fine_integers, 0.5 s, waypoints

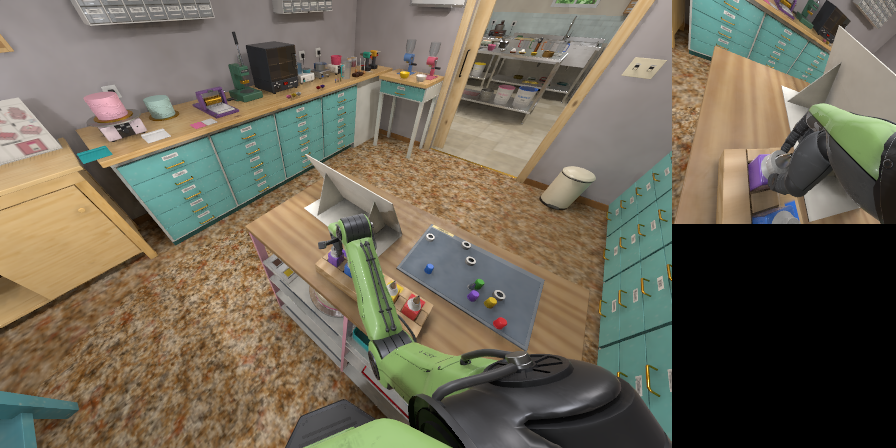R 569 -163 116, 0 0 -100, 100 -3 0, 21, tips 17 22 124, 15 71 125, 7 44 70, -11 42 62. Base. Head -17 46. Camera 127 -24 709, 66 -21 -72, -30 -95 0
56939,-16327,11607,-22522,-21852,38,2077,1675,2175,12402,1540,7066,12540,677,4438,6958,-1066,4244,6168,0,0,0,-3014,8006

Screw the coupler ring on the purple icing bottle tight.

56957,-16358,11625,-22514,-21852,25,733,-70,3271,12440,3205,6046,12511,673,4441,6918,-1066,4243,6177,0,0,4,-3008,8004
